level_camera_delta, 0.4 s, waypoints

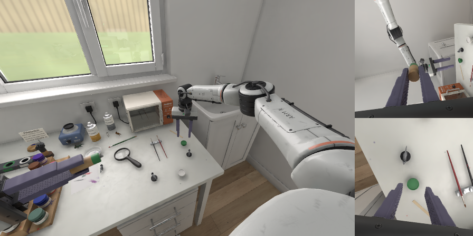R 37 494 565, -1 100 -1, -100 0 9, 52. L -227 263 192, 82 0 58, -5 100 7, 22. Base. Head -35 34. Camera 579, 0 56 83, 100 0 0

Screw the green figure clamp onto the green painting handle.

R502567505502500500500 L500500500500500500478 B500500500
